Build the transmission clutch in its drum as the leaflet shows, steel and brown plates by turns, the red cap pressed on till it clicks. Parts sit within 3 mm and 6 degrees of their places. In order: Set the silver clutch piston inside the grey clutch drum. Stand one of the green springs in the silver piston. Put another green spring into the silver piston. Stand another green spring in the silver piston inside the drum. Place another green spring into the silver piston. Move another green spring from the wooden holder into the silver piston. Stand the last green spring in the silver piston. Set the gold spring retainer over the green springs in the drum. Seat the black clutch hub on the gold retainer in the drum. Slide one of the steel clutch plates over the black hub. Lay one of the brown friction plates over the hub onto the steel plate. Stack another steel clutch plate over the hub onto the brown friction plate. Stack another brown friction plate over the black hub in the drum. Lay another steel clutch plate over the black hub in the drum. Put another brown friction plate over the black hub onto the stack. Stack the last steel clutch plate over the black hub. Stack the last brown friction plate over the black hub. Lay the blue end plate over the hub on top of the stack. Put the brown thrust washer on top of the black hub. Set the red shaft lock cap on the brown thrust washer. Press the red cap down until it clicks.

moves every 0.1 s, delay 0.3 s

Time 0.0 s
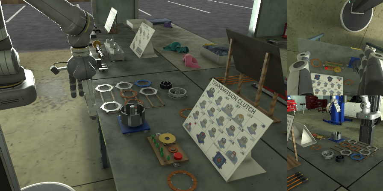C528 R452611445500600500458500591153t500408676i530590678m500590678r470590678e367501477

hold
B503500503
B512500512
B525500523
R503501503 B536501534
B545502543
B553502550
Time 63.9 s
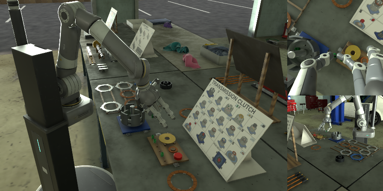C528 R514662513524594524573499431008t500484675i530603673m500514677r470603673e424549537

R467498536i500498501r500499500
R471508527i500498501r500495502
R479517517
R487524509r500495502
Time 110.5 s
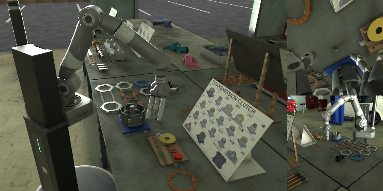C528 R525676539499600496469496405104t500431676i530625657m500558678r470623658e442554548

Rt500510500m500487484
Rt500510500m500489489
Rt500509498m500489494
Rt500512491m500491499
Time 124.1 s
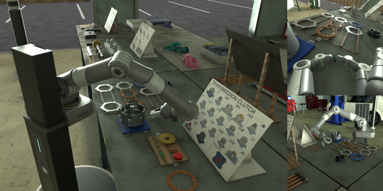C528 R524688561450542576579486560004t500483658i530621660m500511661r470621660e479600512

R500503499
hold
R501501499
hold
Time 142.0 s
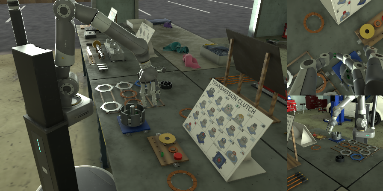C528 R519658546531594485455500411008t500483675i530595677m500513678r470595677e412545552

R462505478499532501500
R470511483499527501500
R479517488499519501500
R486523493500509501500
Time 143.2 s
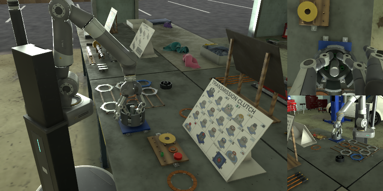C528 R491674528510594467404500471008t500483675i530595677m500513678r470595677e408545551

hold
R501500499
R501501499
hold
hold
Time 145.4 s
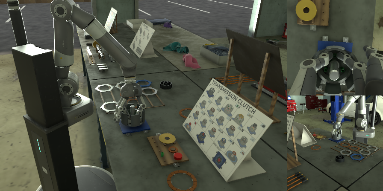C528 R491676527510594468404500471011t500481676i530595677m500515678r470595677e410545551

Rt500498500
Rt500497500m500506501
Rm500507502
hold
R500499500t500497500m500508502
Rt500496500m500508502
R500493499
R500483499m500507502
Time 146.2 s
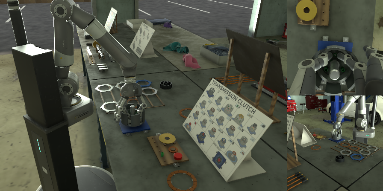C528 R491676527510594467404500471014t500479675i530595677m500516677r470595677e410545551

R500475497t500500501
R502472495t500502500
R506474491500503500500t500502500i500511494m500499499r500511494
R509479485500507500500t500501500i500517491m500497499r500518490
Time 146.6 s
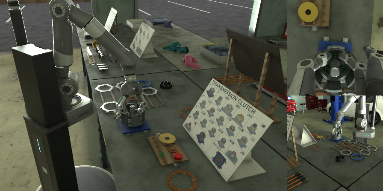C528 R491672527510594467404500471022t500476675i530595677m500521678r470595677e407545551

R513487479500511500500i500522486m500497499r500523486
R517496474499514501500i500515489r500517488
R520504469499516501500i500512491r500511491
R522508465500517500500i500508494m500499500
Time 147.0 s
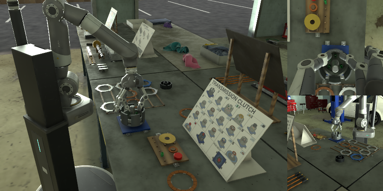C528 R493661523509594467403501476023t500477675i530604672m500523679r470604672e402545549

R523511461500516499500i500505496r500508493
R524514460499514499500e546511503
R524516460499514500500i500501499r500505496
R524516461500514499500
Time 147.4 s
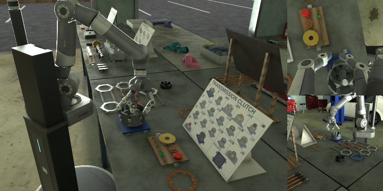C528 R501661509499594466400499500021t500477675i530623659m500521678r470618663e418546550

R524516459500515499500
R524516459499516499500
R524517460499516499500i500502498
R523517461499516499500
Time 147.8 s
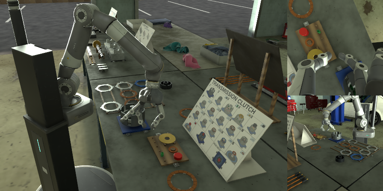C528 R511668491492594467403499522020t500477675i530623658m500521678r470624657e439553550

R519516466500514499500
R514516477500509499500
R508511487499505499500
R503504496
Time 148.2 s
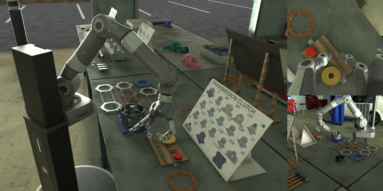C528 R521676473483594470412499547020t500477675i530623659m500521678r470624657e460566544

hold
hold
hold
R500504500
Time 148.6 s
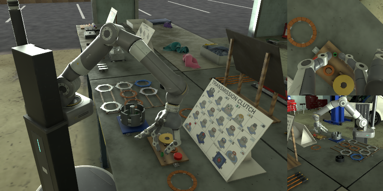C528 R525681466481594472417499555020t500477675i530623659m500521678r470624657e468573539

R499508500e505504505
R499509501e507506507
R500508501e505505505
Re503503502
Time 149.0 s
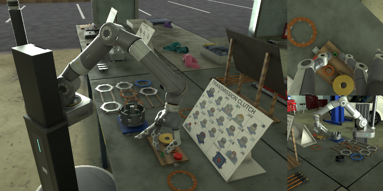C528 R525681466481594471416500555020t500477675i530623659m500521678r470624657e467572540

hold
R500500501
hold
hold
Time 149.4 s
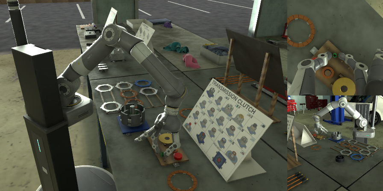C528 R525685466481594471416500555020t500477675i530623659m500521678r470624657e470575542

hold
Rt500504500i500502498m500495500
hold
Rt500504501m500495500
Rt500504501m500495500
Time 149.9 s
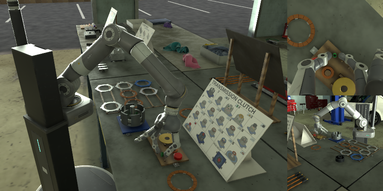C528 R525685466481594471416500555020t500477675i530623659m500520678r470624657e470574542

Rt500505500
Rt500502499i500502498m500496498r500499501
Rt500504497i500499500m500491496r500496503
Rt500506497i500495504m500488495r500493506
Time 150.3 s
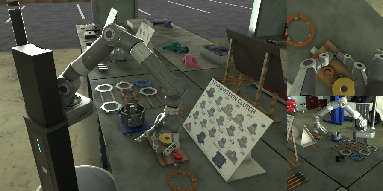C528 R525684466481594471416500555010t500482677i530622660m500515679r470624657e470574542

R500496500i500493506r500492506
R500489500t500507497i500494504m500488495r500492506e500499507
R497483502i500496503r500492506e498496511
R493481506500501500500i500496503r500492505
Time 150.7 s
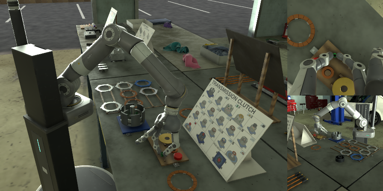C528 R525684466481594471416500555008t500482675i530615665m500514678r470619661e470574542

R485480513500502500500t500507498i500494504r500492505
R475477521500502500500i500497502r500492505
R467475528500503501500r500492505e469476524
R464475530500504501500i500499500r500492504e466476524
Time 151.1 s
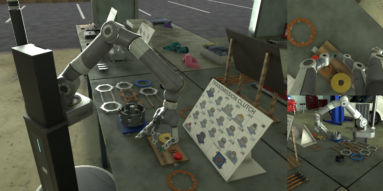C528 R522677468481594472417500556008t500483675i530610669m500514678r470609669e468572545

R467479531500503501500
R470482529500503501500i500498501r500496502
R474484528501503501500i500495502r500496502e468485511
R479488526501503501500e477491517
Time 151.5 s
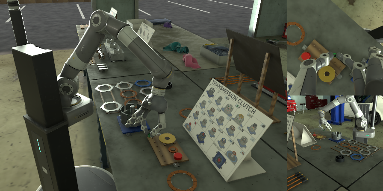C528 R509666481481594472419501559008t500483675i530606671m500514678r470599674e454561555

R483492525500503502500i500495502e485496522
R485493525i500494503r500499500e488499525
R485494525500502501500e487500526
R485495526500503501500e488501528
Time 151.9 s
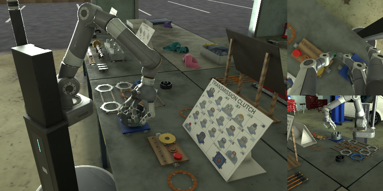C528 R498660493480594473421501562008t500483675i530601674m500514678r470595676e439553561

R487497528500503501500e490503529
R488498529500502501500e489505530
R487500533500502501500e488507533
R485502539500503501500e487511540
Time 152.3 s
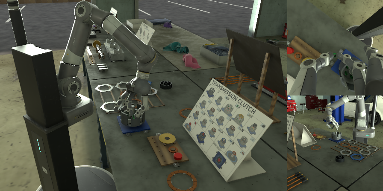C528 R492658505479594474424501564008t500483675i530596676m500514678r470594676e433553572

R486506538500503501500e491517544
R489514531e499522544
R493521521501502501500e508525540
R496525512e515527534
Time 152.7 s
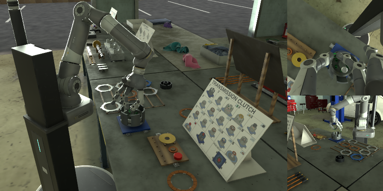C528 R486658521478594474426501567008t500483675i530595676m500514678r470594676e427556588

R498526505e517526527
R499524502e516524522
R499517500e511516514
Re504506506
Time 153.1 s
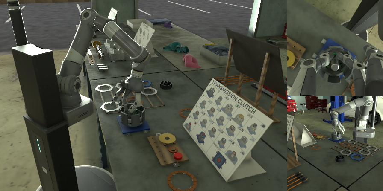C528 R484668529476594475427500569008t500483675i530595676m500514678r470594676e429567606

R500501500
hold
hold
hold
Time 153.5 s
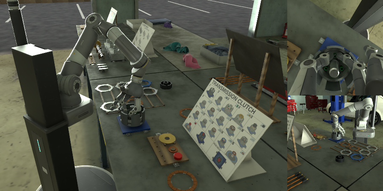C528 R483674529476594475427500569008t500483675i530595676m500514678r470594676e435574612

R499500499
R500501499e502507506
R500502499e504511509
R500502500e504510509
R500502500e504509508
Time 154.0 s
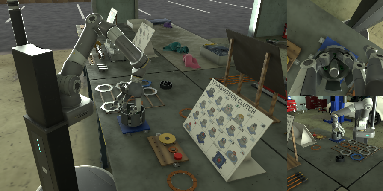C528 R483674529476594476427500569008t500483675i530595676m500514678r470594676e435575613

R500503500e504509508
R500504500e504510507
R500503500e503509507
R500502500
